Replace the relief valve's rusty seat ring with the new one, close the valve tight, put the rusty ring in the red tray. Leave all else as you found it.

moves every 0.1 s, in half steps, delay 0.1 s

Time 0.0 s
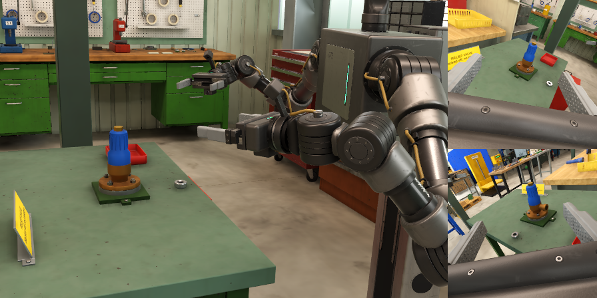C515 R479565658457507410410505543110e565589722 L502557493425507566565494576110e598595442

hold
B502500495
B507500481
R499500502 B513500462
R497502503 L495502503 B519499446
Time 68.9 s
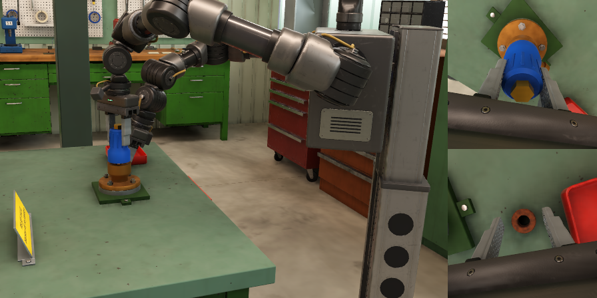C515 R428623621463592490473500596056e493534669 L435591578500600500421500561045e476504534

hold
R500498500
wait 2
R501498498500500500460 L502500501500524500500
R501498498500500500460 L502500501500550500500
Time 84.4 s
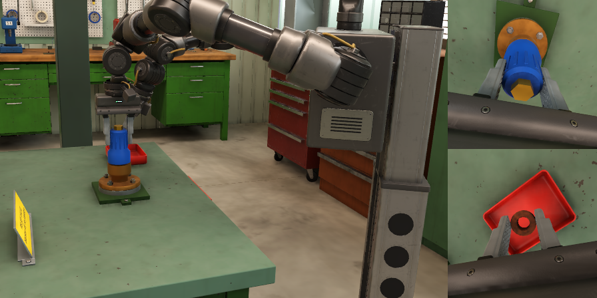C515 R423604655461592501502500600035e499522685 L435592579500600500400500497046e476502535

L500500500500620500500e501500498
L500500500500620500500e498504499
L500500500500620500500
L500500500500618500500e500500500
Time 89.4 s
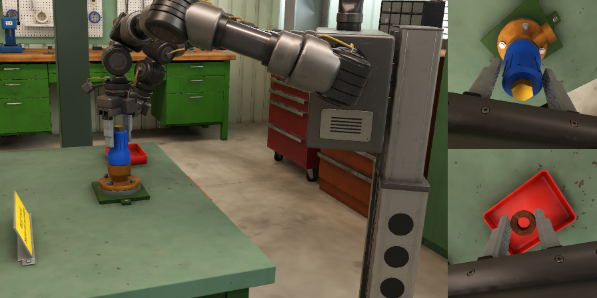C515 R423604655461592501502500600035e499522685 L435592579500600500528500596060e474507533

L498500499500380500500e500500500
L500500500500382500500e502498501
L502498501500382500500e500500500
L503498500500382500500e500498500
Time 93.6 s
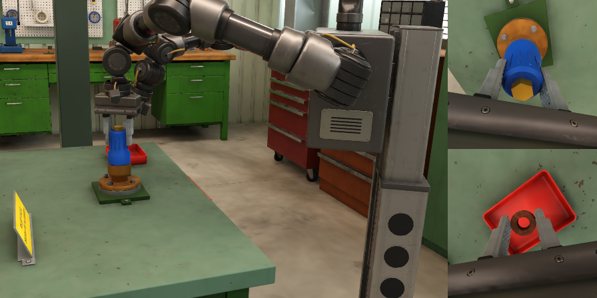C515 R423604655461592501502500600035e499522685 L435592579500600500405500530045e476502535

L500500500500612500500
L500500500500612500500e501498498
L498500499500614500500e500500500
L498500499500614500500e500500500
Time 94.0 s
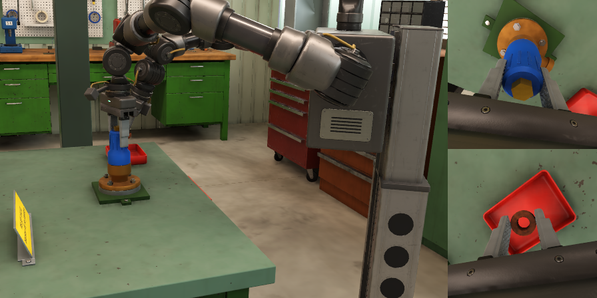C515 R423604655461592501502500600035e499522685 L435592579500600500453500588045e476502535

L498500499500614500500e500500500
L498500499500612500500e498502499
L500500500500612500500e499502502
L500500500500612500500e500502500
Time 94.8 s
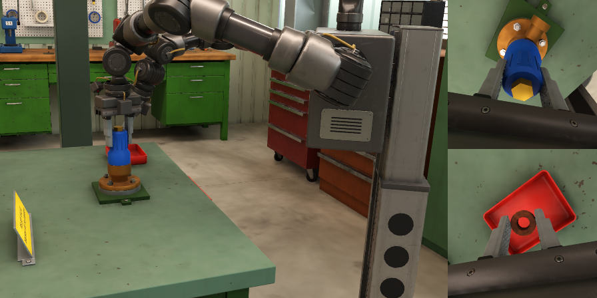C515 R423604655461592501502500600035e499522685 L435592578500600500588500548045e476502535

L500500500500614500500e500500503
L500500500500614500500e500500500
L500500500500604500500
L500500500500588500500e500502500
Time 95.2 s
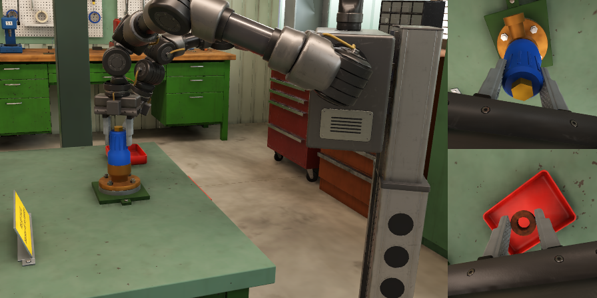C515 R423604655461592501502500600035e499522685 L435592578500600500597500474045e476502535

L500500500500570500500
L502500501500556500500
L500500500500540500500
hold
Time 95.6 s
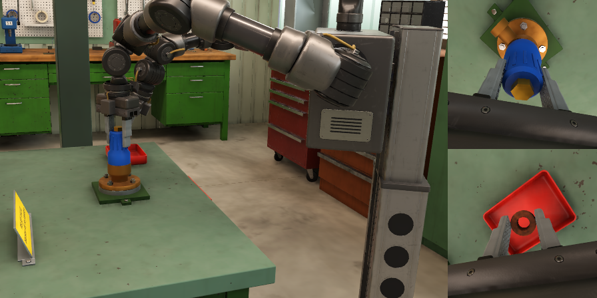C515 R423604655461592501502500600035e499522685 L435592578500600500581500441046e477501535

hold
hold
R500510500 L500500500500506500524
R500526500
R500550500
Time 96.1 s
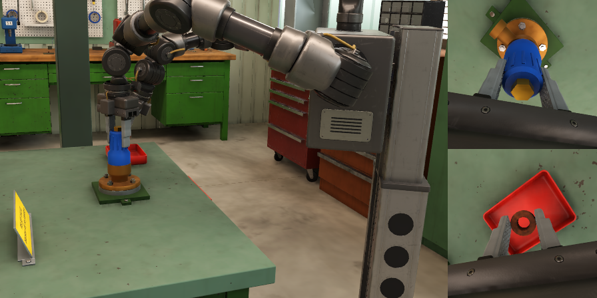C515 R423606655461592501502500600035e499524685 L435593578500600500579500439056e477501536

R498566499 L500496500
R500566500 L502488501
R500552500 L502476501
R500536500 L503456500
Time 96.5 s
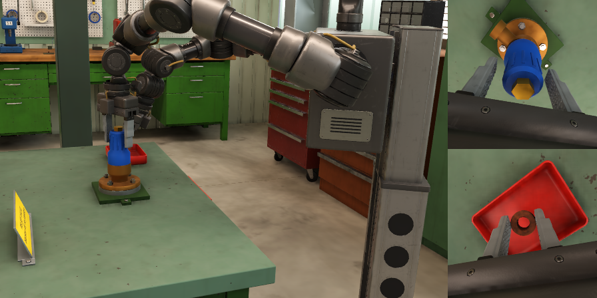C515 R422619655461592501502500600035e498532684 L434590579500600500578500437069e478500536

R501524498 L501442498
L504440498500496503500
R503504500 L508452496502492504500
L516466493505484509500
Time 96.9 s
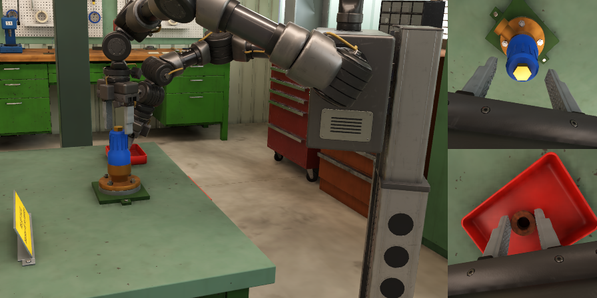C515 R422622655461592501502500600035e498534684 L435580579499600500579501439069e480493534

L523476488507476513500
L526484487509472518500
L524488489512470517500
L523490490515468517500
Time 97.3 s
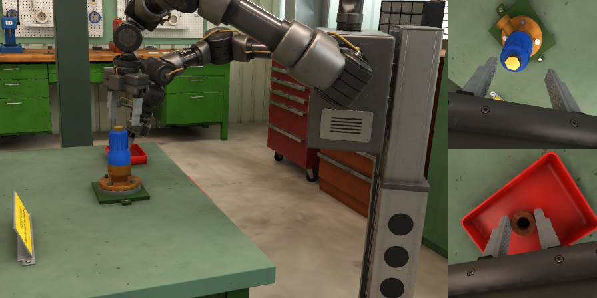C515 R422622655461592501502500600035e498534684 L440576576488599504587512452069e482489522

L523490490516468518500
L524492489513472516500
L527492489513478513500
L523494490509484508500
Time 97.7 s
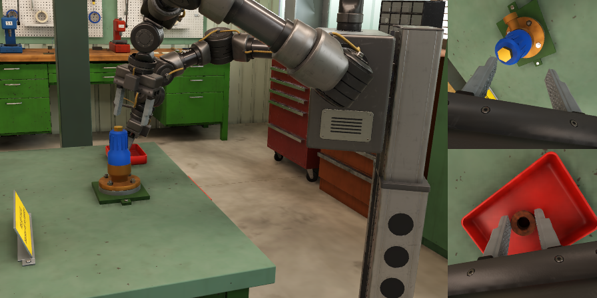C515 R422622655461592501502500600035e498534684 L445574574474596511593528475069e483488511

L516496493506490505500
L508498496
hold
hold
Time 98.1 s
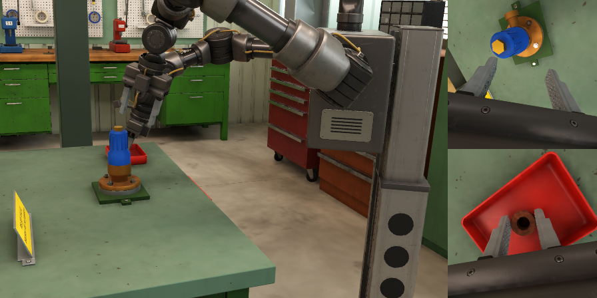C515 R422622655461592501502500600035e498534684 L448573573471595512593531480069e484487508

hold
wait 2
L499502502
hold
hold
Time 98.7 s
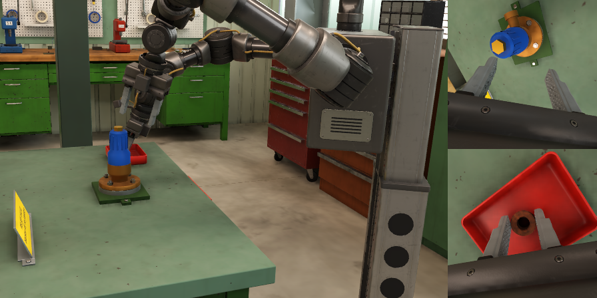C515 R422622655461592501502500600035e498534684 L447573573471595512593531480069e484488509

L498500499
hold
hold
R500504500498500499515
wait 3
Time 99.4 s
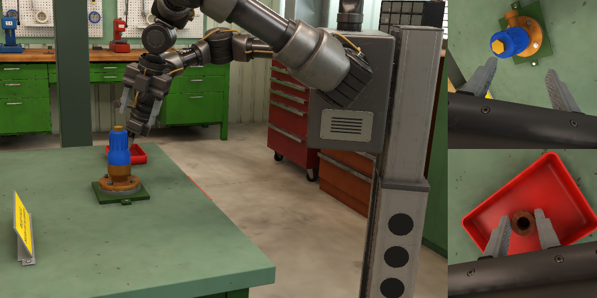C515 R423622655461592501502500600043e498534684 L447573573471595512593531480069e484488509

R500500500
hold
hold
hold
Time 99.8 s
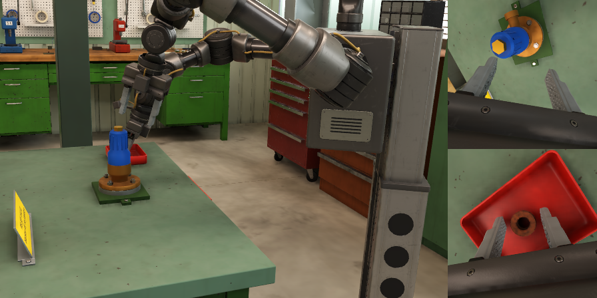C515 R422622655461592501502500600050e498534684 L447573573471595512593531480069e484488509

R500494500
R500486500
R500470500
R502454501
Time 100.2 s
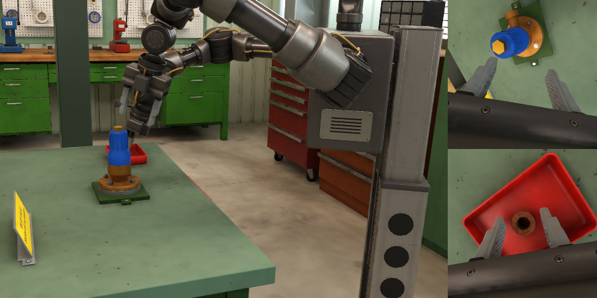C515 R422619655461592501502500600050e498533684 L447573573472595512593531480069e484488509

R503446500
R506450499501500498500
R521460499501500496500e506460505
R542466498501500493500e512462517
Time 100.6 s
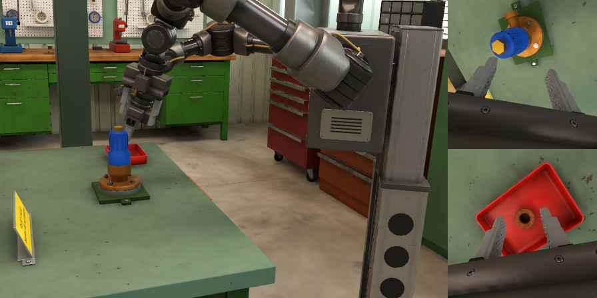C515 R424610655462592501503500600050e499525686 L447573573472595512593531480069e484488509

R561474498500500490500
R568480499499500489500
R560486499499500492500
R544492500499500494500
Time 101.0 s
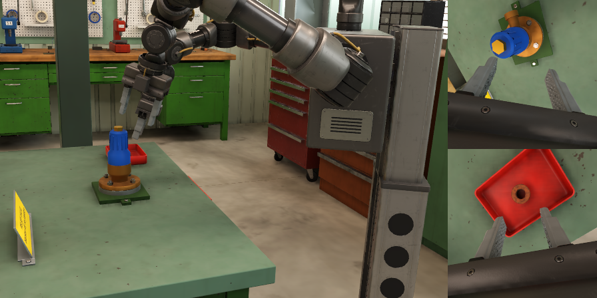C515 R436605654468595501503500600050e503520692 L447573573472595512593531480069e484488509

R524496499
hold
R501500498
hold
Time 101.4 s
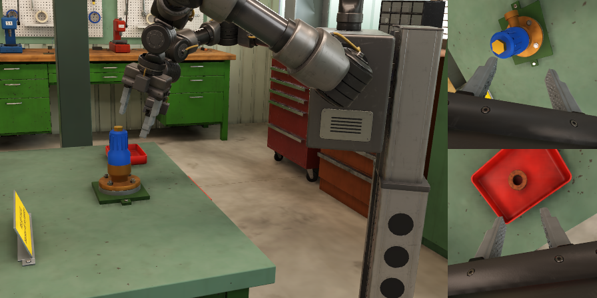C515 R439605654469595501502500600050e503520693 L447573573472595512593531480069e484488509

hold
hold
hold
hold
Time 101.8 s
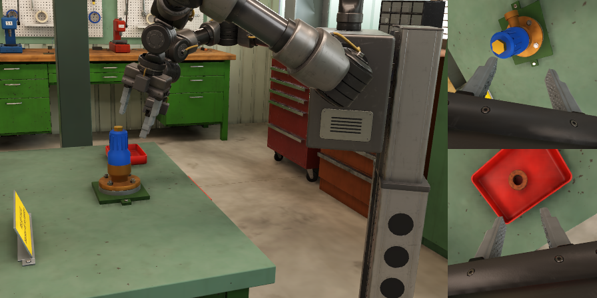C515 R439605654469595501502500600050e503520693 L447573573471595512593531480069e484488509

hold
hold
hold
hold
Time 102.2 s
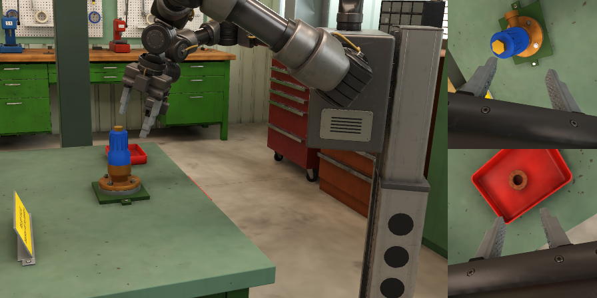C515 R439605654469595501502500600050e503520693 L447573573471595512593531480069e484488509

done
